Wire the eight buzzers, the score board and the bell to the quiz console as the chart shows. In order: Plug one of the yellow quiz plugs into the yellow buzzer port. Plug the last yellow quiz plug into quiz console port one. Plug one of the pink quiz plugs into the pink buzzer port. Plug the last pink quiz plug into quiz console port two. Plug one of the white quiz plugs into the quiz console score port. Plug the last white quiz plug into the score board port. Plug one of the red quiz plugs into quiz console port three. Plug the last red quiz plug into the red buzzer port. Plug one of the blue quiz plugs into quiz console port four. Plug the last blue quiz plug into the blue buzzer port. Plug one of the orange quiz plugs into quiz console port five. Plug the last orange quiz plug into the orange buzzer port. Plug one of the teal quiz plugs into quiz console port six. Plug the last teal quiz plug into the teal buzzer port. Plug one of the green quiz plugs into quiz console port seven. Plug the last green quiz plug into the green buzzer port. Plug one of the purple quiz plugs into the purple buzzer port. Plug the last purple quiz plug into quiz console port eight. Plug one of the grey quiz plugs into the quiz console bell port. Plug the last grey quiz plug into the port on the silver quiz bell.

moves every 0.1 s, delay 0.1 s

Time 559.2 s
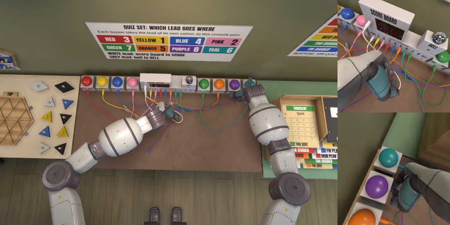C578 R602795338445580525581558491000t522545633i527569637m509555579e619704216 L515783307566574491551447432010t524464633i526420635m509445593e398712228

R498497504
hold
R499498506t506520489
R500498507
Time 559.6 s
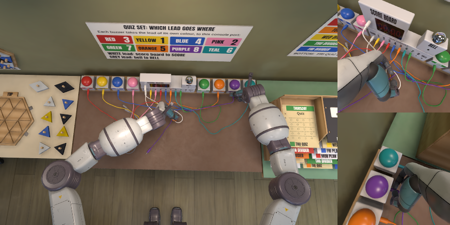C578 R602795338445580524581558491000t522545633i527569637m509555579e619704216 L515783307566574491551447432010t524464633i526420635m509445593e398712228

R499498508
R499498509
R498498510t505519489
hold
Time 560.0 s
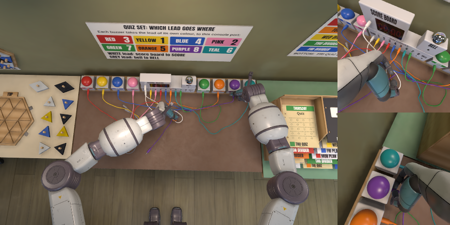C578 R602795339445580524581558491000t522545633i527569637m509555579e617705217 L515783307566574491551447432010t524464633i526420635m509445593e398712228

R499497507
hold
hold
R499498504
R499498501
